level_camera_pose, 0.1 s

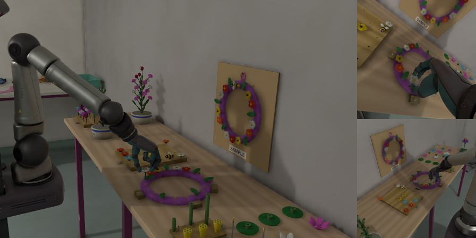R -100 479 1084, 0 100 0, 95 0 30, 24, tips 14 27 124, 24 67 125, 6 66 125, -10 43 56, -22 42 51. Base. Camera 557, 1 26 96, 100 -3 0
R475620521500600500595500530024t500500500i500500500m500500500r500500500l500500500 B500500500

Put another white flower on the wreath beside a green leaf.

R475621518500600500597500525009t501516495i499491497m500493498r500499500
